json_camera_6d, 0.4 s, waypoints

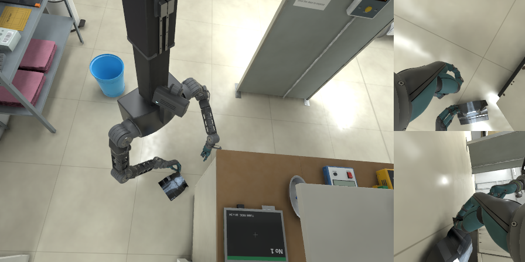R -156 317 1902, 43 74 51, 73 -62 29, 0, tips 15 41 124, 20 53 125, 4 50 125, -13 47 121. L 42 234 1839, -52 85 4, -10 -1 -100, 0, tips 33 -78 94, 28 -110 121, 6 -40 64, -10 -37 59. Base. Camera 1910, 15 -41 -90
{"right": {"position": [-0.156, 0.317, 1.902], "rotation": [-0.535, -0.246, 0.808, 0.728, -0.620, 0.293], "gripper": 0.000, "thumb": [0.015, 0.041, 0.124], "index": [0.020, 0.053, 0.125], "middle": [0.004, 0.050, 0.125], "ring": [-0.013, 0.047, 0.121]}, "left": {"position": [0.042, 0.234, 1.839], "rotation": [0.847, 0.525, -0.087, -0.097, -0.008, -0.995], "gripper": 0.000, "thumb": [0.033, -0.078, 0.094], "index": [0.028, -0.110, 0.121], "middle": [0.006, -0.040, 0.064], "ring": [-0.010, -0.037, 0.059]}, "base": [0.000, 0.000, 0.000]}

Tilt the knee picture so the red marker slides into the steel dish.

{"right": {"position": [-0.151, 0.319, 1.914], "rotation": [-0.540, -0.243, 0.806, 0.722, -0.626, 0.295], "gripper": 0.000, "thumb": [0.017, 0.059, 0.117], "index": [0.020, 0.040, 0.119], "middle": [0.004, 0.045, 0.123], "ring": [-0.012, 0.045, 0.120]}, "left": {"position": [0.042, 0.234, 1.839], "rotation": [0.847, 0.525, -0.087, -0.097, -0.009, -0.995], "gripper": 0.000, "thumb": [0.032, -0.079, 0.095], "index": [0.029, -0.110, 0.121], "middle": [0.005, -0.039, 0.064], "ring": [-0.010, -0.037, 0.059]}, "base": [0.000, 0.000, 0.000]}
